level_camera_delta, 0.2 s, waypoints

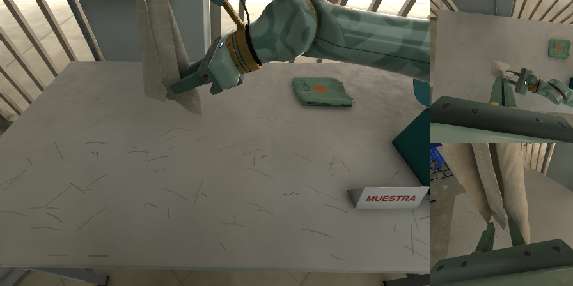R -65 221 341, -83 53 18, 21 -1 98, 30. L -95 -7 339, 0 94 34, 99 5 -14, 2. Base. Head 0 50. Camera 414, 0 77 64, 100 0 0

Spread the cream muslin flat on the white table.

R496504500500495500500 L500500500500500500498 B500500500 E500499
